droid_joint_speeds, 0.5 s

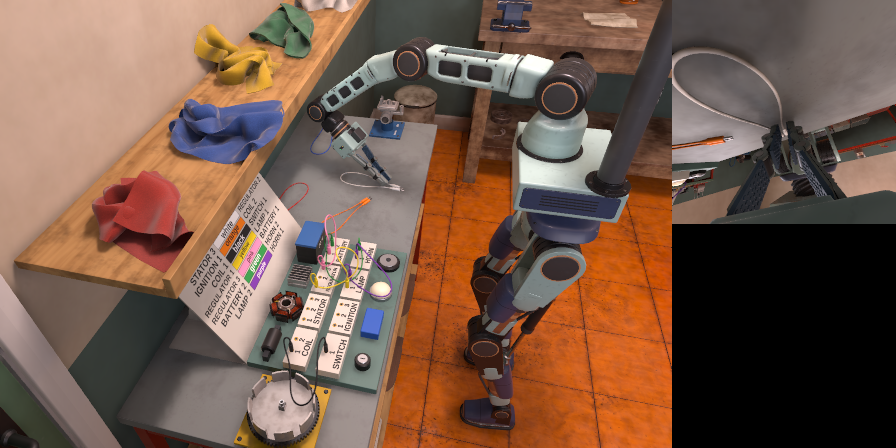R joints 19 85 6 45 -5 99 3, 447 -122 822, -73 22 -64, -29 -96 0, 12. Torso joints 435. Base. Camera 244 1104 1721, 21 -72 -66, -97 -25 -3

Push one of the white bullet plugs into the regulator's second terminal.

[0.01, -0.12, 0.00, 0.29, 0.00, -0.17, 0.02, 0.88, 0.000, 0.000, 0.000, 0.000]
